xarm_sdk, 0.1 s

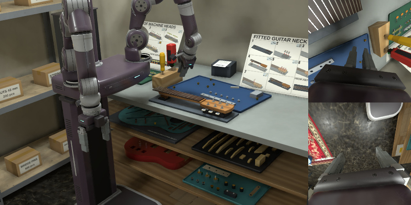R 301 -338 86, 0 0 -100, 0 100 0, 94. L 167 393 126, -47 19 -86, -72 49 49, 21. Base. Camera 1298 -1159 767, -60 70 -39, 77 63 -5
right.set_servo_cartesian([300.7, -337.7, 86.4, 179.9, -0.1, -180.0])
right.set_gripper_position(850)
left.set_servo_cartesian([166.9, 392.6, 125.9, 150.3, -5.4, -121.4])
left.set_gripper_position(190)
base.move(0.0, 0.0, 0.0)

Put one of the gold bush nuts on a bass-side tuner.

right.set_servo_cartesian([300.6, -337.7, 86.4, 180.0, -0.2, -180.0])
left.set_servo_cartesian([158.3, 397.8, 114.0, 148.5, -12.9, -132.7])
base.move(-0.1, 0.0, 0.0)
